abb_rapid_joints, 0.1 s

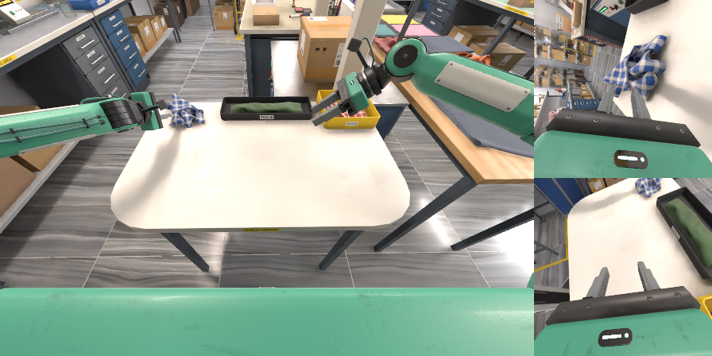R joints 91 54 -85 103 124 -58 -39, 594 -136 171, 5 75 -66, 99 -13 -7, 54. L joints 98 61 -113 99 31 -28 -10, 759 364 79, 87 -14 -48, -49 -8 -87, 31. Torso joints 523. Base. Head 0 52. Camera 130 0 486, 61 0 -79, 0 -100 0
T_ROB_R: MoveAbsJ [91.3,53.5,-84.7,102.8,124.2,-57.6,-39.0], vmax, fine, tool0;
T_ROB_R: g_MoveTo 53.8;
T_ROB_L: MoveAbsJ [98.2,61.0,-113.2,98.9,31.3,-28.0,-9.8], vmax, fine, tool0;
T_ROB_L: g_MoveTo 30.9;
Set_torso [522.6];
Set_base [0.0,0.0,0.0];
Set_head [0.0,52.0];

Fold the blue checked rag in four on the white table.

T_ROB_R: MoveAbsJ [88.8,53.2,-83.0,105.4,125.0,-55.0,-42.0], vmax, fine, tool0;
T_ROB_R: g_MoveTo 50.8;
T_ROB_L: MoveAbsJ [96.2,60.3,-112.7,97.1,26.3,-25.2,-11.2], vmax, fine, tool0;
T_ROB_L: g_MoveTo 26.9;
